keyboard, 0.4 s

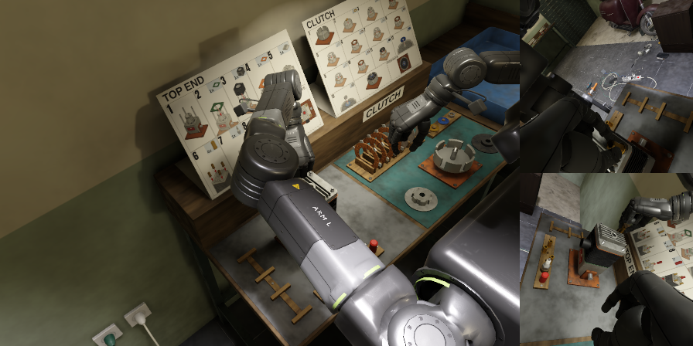R 287 696 714, 0 100 0, -99 0 -16, 13, tips 16 27 124, 16 66 126, 6 44 74, -10 40 66, -21 39 59. L 2 705 639, 0 100 0, -14 0 99, 0, tips 21 -36 124, 20 -58 125, 6 -45 63, -10 -43 56, -22 -42 51. Base. Camera 1787, -7 72 69, 100 10 0

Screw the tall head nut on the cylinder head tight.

R> a1 x1 L> a1 e3 thumb -1 1 1 index -1 -1 1
